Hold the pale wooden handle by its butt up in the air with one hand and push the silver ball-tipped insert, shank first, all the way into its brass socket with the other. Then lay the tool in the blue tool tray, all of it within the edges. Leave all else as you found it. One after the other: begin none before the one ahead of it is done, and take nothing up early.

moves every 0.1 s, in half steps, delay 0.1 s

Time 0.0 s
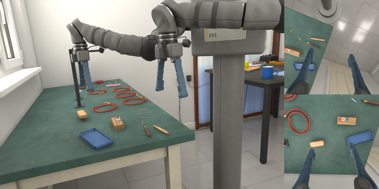C514 R433547493500600500548500412124e510507469 L523546433500600500548500412124e602489407

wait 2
R499498503
R496496508503496501500
R493494513508494504500
R491492518510492505500e498514507
R486490523513490507500e497518509
R484486528516486505500e493520513
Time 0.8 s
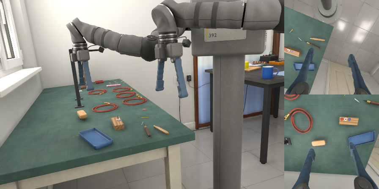C514 R433546495498600503550504414124e510508469 L523546433500600500548500412124e602489407

R481482531519484507500e493522513
R480476536521482508500e494524514
R477472539526480509500e495528516
R475468541530476509500e495530518
R475464541535474510500e494534521
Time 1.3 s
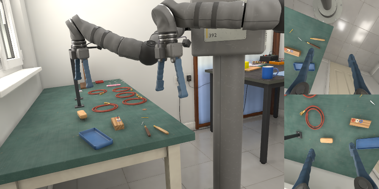C514 R428542502491598517560519422124e508512472 L523546433500600500548500412124e602489407

R475460541537472509500e495538525
R475454541540470508500e494540527
R477448539544466507500e493542532
R477444534550464505500e494544533
R479440528554464504500e495548537
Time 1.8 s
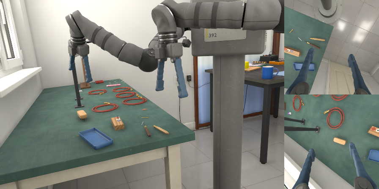C514 R423533511479589541573543446124e507520478 L523546433500600500548500412124e602489407

R481436519559464500500e494548542
R485432511563462499500e495550544
R490432501566460498500e498552547
R494432489572460494500e500554552
R500432479577460492500e498556559
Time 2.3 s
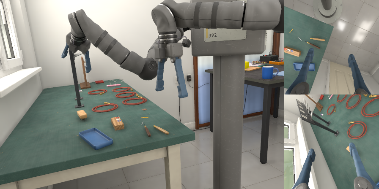C514 R419518515462563567582557492124e506531487 L523546433500600500548500412124e602489407

R503436470584458486500e496558568
R505442463591456482500e494560582
R506454458598454473500e493560597
R507466456600454466500e488558609
R508476458603456461500e485550618
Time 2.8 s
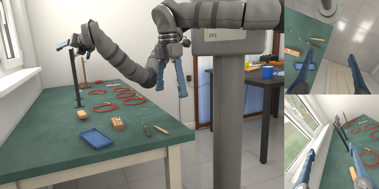C514 R420504508441520579580532551124e505544502 L523546433500600500548500412124e602489407

R509482457605460460500e480540624
R512486452611464461500e476528629
R520488443619466464500e471516633
R533490431628470472500e466502639
R551490417637472482500e459484643
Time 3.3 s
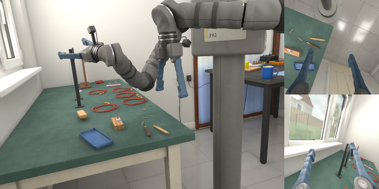C514 R422500498420482557558455568124e501552529 L523546433500600500548500412124e602490407

R574494403644476498500e451464642
R597500396643478515500e444446633
R616514396638480532500e441430624
R633526403632480546500e439416612
R645540408628476560500e438402602
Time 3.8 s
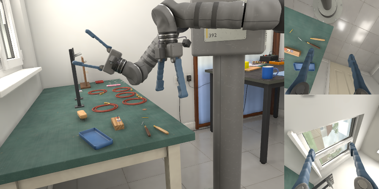C514 R439500477414448502552414499124e491544558 L523546433500600500548500412124e602490407

R653546405620470573500e439392586
R644544404604464576500e445398564
R623538406582458573500e454412540
R599532410566456561500e463426522
R580532414554458552500e468438510
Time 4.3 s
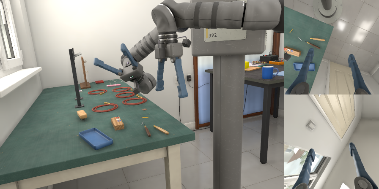C514 R471509456453440435588473461124e479525575 L523546433500600500548500412124e602489407

R563536419552460546500e472446505
R548544426551462541500e475450502
R533554437554466537500e477452501
R519566448555470533500e479452500
R506576460558476532500e480452502
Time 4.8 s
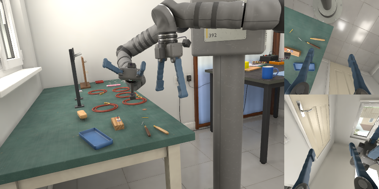C514 R485519439494464407598517486124e474514576 L523546433500600500548500412124e602489407

R492582473560480529500e482454502
R481586487560484525500e484456503
R471586501561488520500e486460502
R469582510561492512500
R470576518561496506500
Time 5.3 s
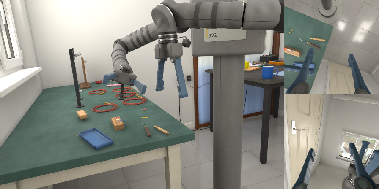C514 R484537433512507401592537514124e470505577 L523546433500600500548500412124e602489407

R476570524558500498500
R488560529558502490500
R504550532555506482500
R519540534553508477500
R531532538552510473500e490486480
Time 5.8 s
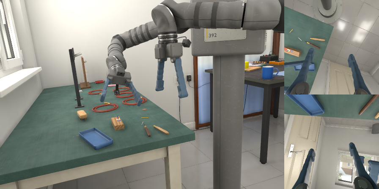C514 R480552438514548413593525529124e468499576 L523546433500600500548500412124e602489407

R542524541552510473500e488484475
R547518544552512473500e487486473
R552512546550514474500e489490472
R549506549550514478500e489490472
R546502553548514480500e489490472
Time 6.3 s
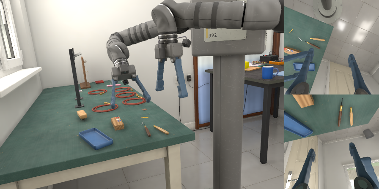C514 R488557448520574436597494523124e466496571 L523546433500600500548500412124e602489407

R540498554546514487500e491488471
R535494556543514491500
R526492557541512496500
R520490557537512499500
R514488552535512504500
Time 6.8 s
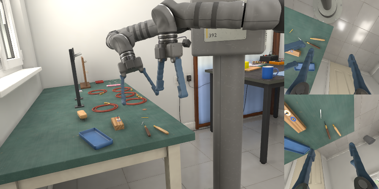C514 R497557460522590461598479507124e464494566 L523546433500600500548500412124e602489407

R509486549533512504500
R502484547530510507500
R499484544528510508500
R496484541525508511500
R494484535520508510500
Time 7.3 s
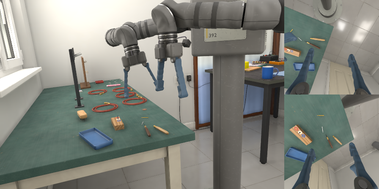C514 R499554471516597482598483494124e462491562 L523546433500600500548500412124e602489407

R491484532518508511500
R490484528516508512500
R489486525514506510500
R490488522511504509500
R491488518509504510500
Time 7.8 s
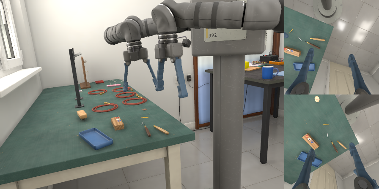C514 R497550478506600494599493486124e462489559 L523546433500600500548500412124e602489407

R492490515507504508500
R495492510506504506500
R497494509506502505500
R497496505
hold
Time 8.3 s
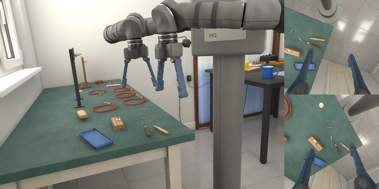C514 R495548481501600499599499483124e461487558 L523546433500600500548500412124e602489407

hold
hold
R500510500500500500460 L508502498500506500460
R500522500500500500460 L519504494500514500460
R500544500500500500460 L541506489500528500460
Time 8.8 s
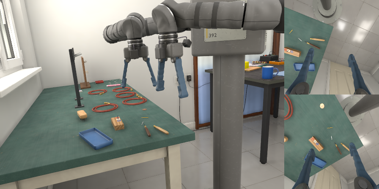C514 R495548482500600500599500483124e461487558 L524546433500600500546500411124e603490406

R500566500500500500460 L560510483500542500500
R498598501500500500460 L583514476500558500460
R498620501498500501460 L598516473499570498460e589542463
R498628501498500501464 L606518471501576497460e599548467
R501620502 L610518469501578497460e601548474
